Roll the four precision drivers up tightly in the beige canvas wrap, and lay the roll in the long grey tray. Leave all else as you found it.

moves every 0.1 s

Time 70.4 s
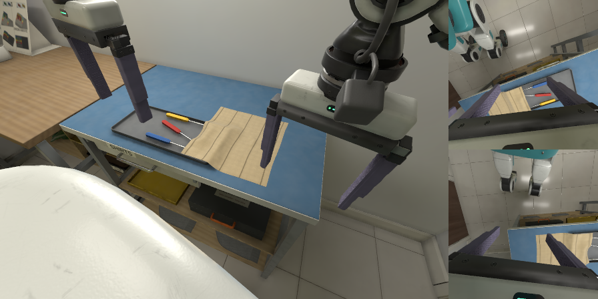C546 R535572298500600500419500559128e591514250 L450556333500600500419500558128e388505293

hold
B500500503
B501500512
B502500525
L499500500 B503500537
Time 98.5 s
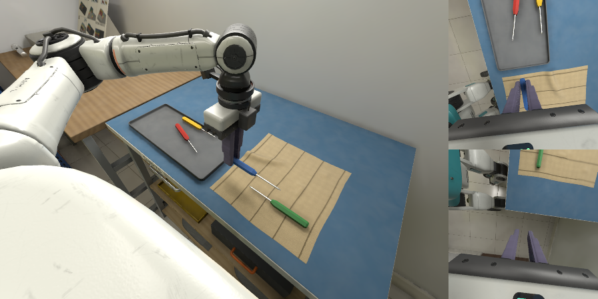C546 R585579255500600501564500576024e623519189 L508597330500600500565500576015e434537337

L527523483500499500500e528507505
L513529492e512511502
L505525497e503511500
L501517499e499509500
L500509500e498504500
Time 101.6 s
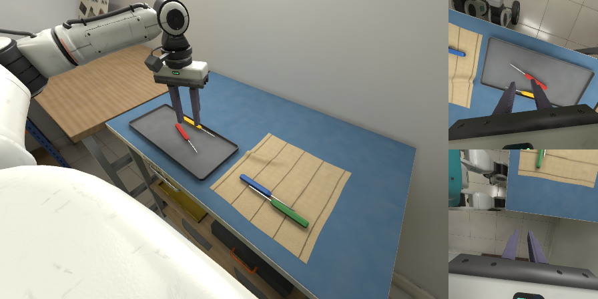C546 R585579255500600501564500576024e623519189 L472591367501600499401501516041e409535327

L471503528501458501500
L472508527500458501500
L479517520500461500500
L487523513501467500500e496502496
L494522507501481500500
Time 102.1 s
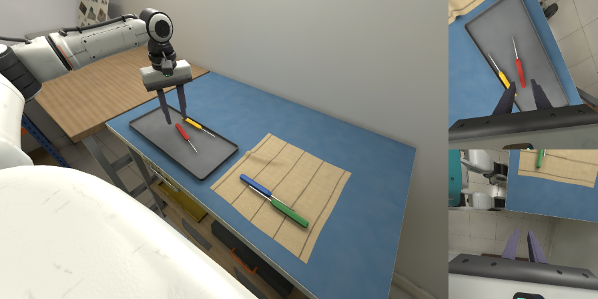C546 R585579255500600501564500576024e623519189 L460599378500600500414500448041e407537325

L499516502500494500500
L500510500
hold
L500500500501500500500
hold
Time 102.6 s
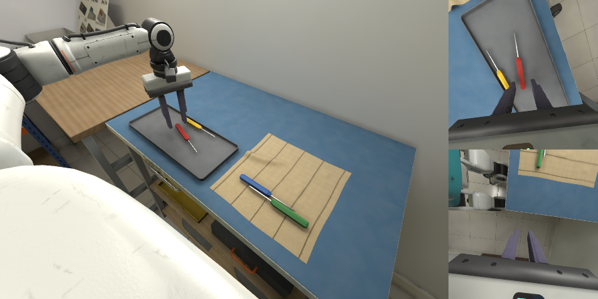C546 R585579255500600501564500576024e623519189 L460603378500600500416500446041e406538325

hold
L501500500
L502501500
L503503501
L502505501
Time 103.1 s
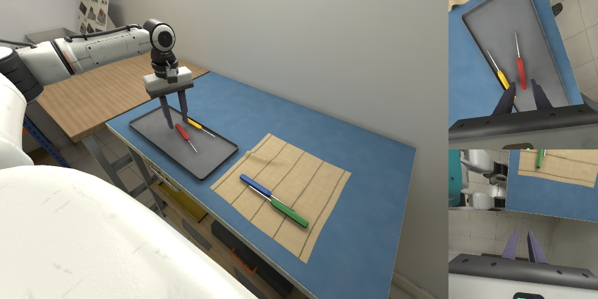C546 R585579255500600501564500576024e623519189 L461604378500600500416500446041e407538325

L501506500
L500506500
L500505500
L500505500
L500506500
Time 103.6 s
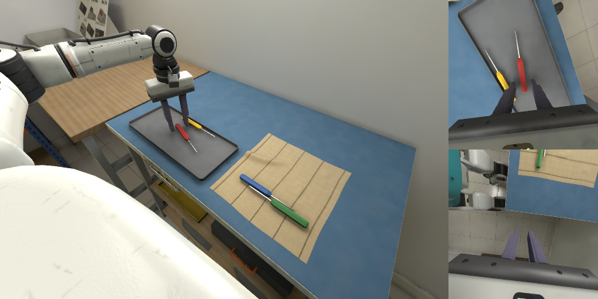C546 R585579255500600501564500576024e623519189 L461607378500600500416500446041e407539326

L500506500
L499505500
L500503500
L500501500
hold
L500500500500500500460
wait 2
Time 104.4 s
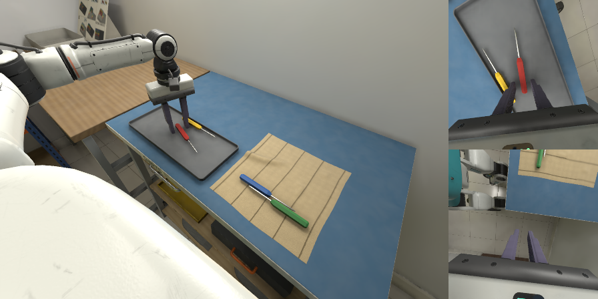C546 R585579255500600501564500576024e623519189 L461609378500600500416500446041e407539326

hold
hold
hold
hold
hold
L500485500
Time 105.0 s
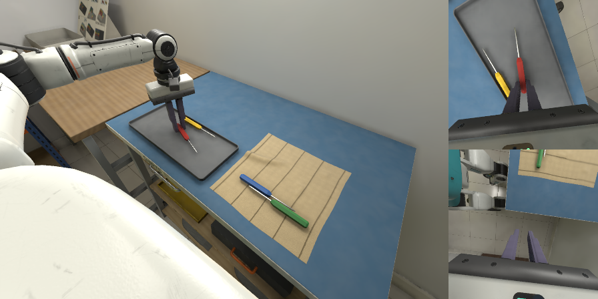C546 R585579255500600501564500576024e623519189 L461609378500600500416500446015e407539326

L503470498
L512466489500501500500
L523470479500504500500
L533482472499518500500
L538494467499533500500e514496508
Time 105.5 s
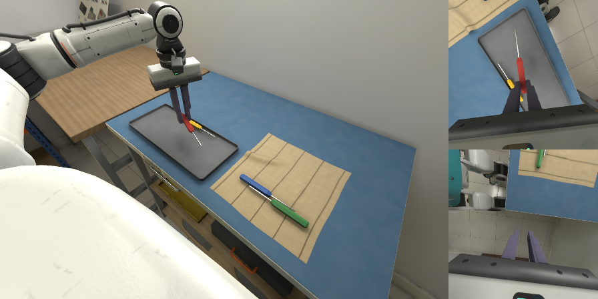C546 R585579255500600501564500576024e623519189 L470594370500600501410501457015e409536327

L540501466500540500500e517495509
L541501465500541500500
L540501465499540500500
L539501466499540500500
L540501465499540500500
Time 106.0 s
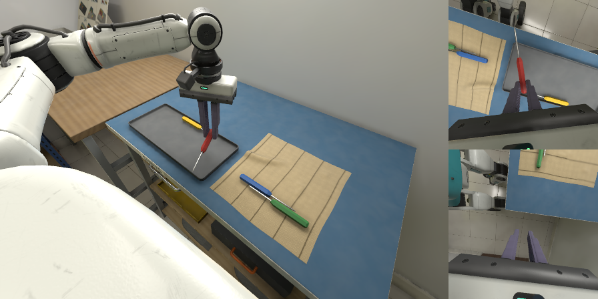C546 R585578255500600501564500576024e623519189 L493594351500600500406500533015e421535333

L540501465499540500500
L540501465500540499500e533497509
L540500466500540499500e537497508
L540500466499540500500e540498506
L540502465499540500500e542498504
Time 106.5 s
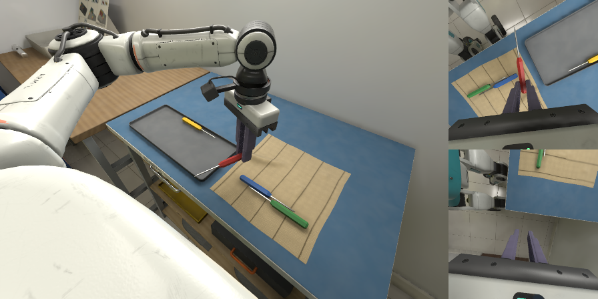C546 R585579255500600501564500576024e623519189 L515594332499600500456500590015e441534338

L540501466500540499500
L540499466500540499500
L539502466500540500500
L540502466500540499500
L539506466499540499500
